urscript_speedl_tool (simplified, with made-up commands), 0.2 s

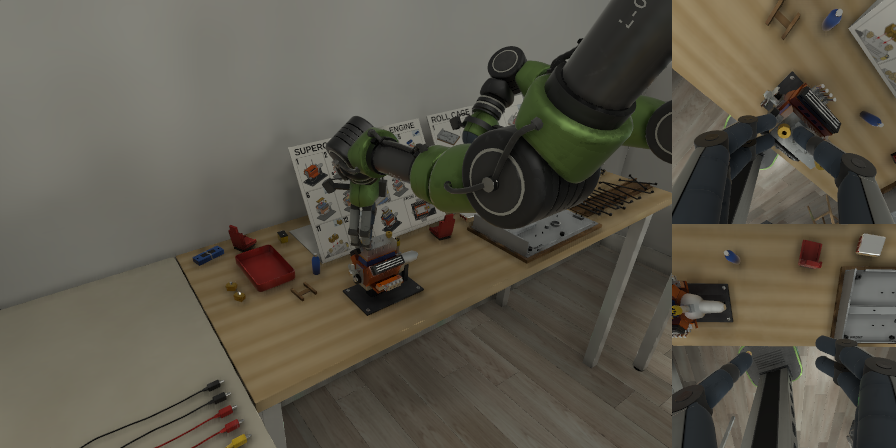R 295 410 895, 0 100 0, 79 0 61, 65, tips 0 -42 145, 12 40 146, -12 40 146. L 47 480 778, 0 100 -1, 32 1 95, 17, tips 0 18 146, 12 -16 146, -12 -17 146. Base. Camera 1421, -1 50 87, 100 3 0

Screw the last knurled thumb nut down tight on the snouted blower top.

right: speedl(in_tool([0.000, 0.000, 0.000, 0.00, 0.00, 0.00]), a=5)
right: rq_move(123)
right: set_thumb([0.000, 0.000, 0.000])
right: set_index([0.000, 0.000, 0.000])
right: set_middle([0.000, 0.000, 0.000])
left: speedl(in_tool([0.000, 0.000, 0.000, 0.00, 0.00, -0.03]), a=5)
left: rq_move(220)
left: set_thumb([0.000, 0.000, 0.000])
left: set_index([0.000, 0.000, 0.000])
left: set_middle([0.000, 0.000, 0.000])
set_base([0.000, 0.000, 0.00])
